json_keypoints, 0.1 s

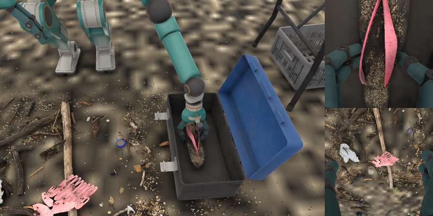R 540 -40 505, 0 0 -100, 0 100 0, 126, tips 0 -75 146, 12 74 147, -12 74 147. L 572 472 39, 20 2 -98, 5 -100 -1, 51, tips 0 36 146, 12 -34 146, -12 -31 147. Camera 1176 293 908, -66 6 -75, 9 100 0
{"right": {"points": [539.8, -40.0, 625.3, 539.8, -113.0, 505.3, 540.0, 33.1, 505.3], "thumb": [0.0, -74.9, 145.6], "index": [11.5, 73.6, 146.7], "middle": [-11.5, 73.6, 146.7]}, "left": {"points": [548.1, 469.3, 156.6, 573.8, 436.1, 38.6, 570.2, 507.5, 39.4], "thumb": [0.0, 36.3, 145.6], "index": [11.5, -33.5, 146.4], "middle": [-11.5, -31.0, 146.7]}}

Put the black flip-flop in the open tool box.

{"left": {"points": [547.9, 468.9, 150.2, 573.8, 434.0, 32.2, 570.0, 509.1, 33.1], "thumb": [0.0, 38.8, 145.6], "index": [11.5, -36.1, 146.3], "middle": [-11.5, -33.5, 146.7]}}
